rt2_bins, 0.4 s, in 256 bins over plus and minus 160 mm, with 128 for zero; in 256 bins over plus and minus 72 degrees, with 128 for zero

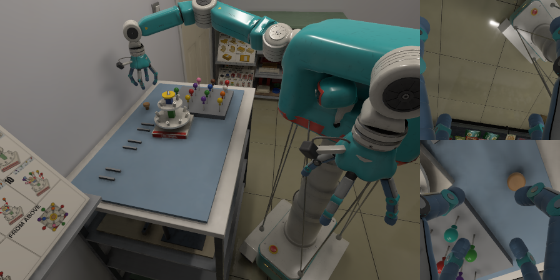R 329 -733 1018, 0 1 -100, -69 -72 -1, 64, tips 0 -39 123, 39 0 123, 0 39 123, -39 0 123. L 429 128 1125, 0 0 -100, 0 -100 0, 126, tips 0 73 123, 73 0 123, 0 -73 123, -73 0 123. Base. Camera 771 155 1473, -52 -57 -64, -72 70 -4

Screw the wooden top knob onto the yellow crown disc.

0 129 94 91 128 128 128 125 128 128 128 128 128 128 128 128 128 128 128 128 128 128 128 128 128 128 0 128 128 128 128 128 128 128 128 128 128 128 128 128 128 128
